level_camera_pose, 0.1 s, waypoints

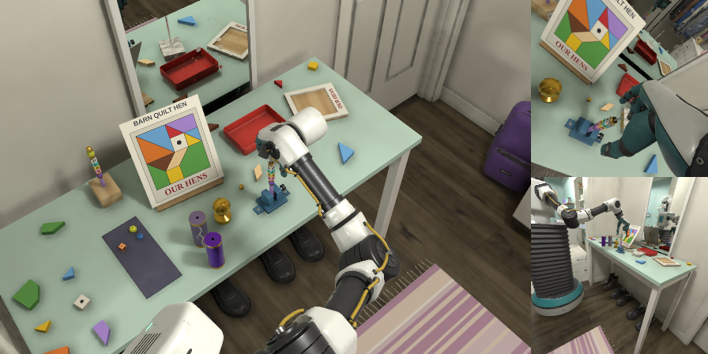R -2 1048 883, 0 100 -1, -61 0 79, 54, tips 15 -1 124, 15 92 126, 6 44 74, -10 40 66, -21 39 59. Base. Camera 2019, -1 78 62, 100 2 0
R499762471500600499439500579054t500500500i500500500m500500500r500500500l500500500 B500500500

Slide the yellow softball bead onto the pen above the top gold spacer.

R491753468500600500432500573033t500516500i500486500 B500501500
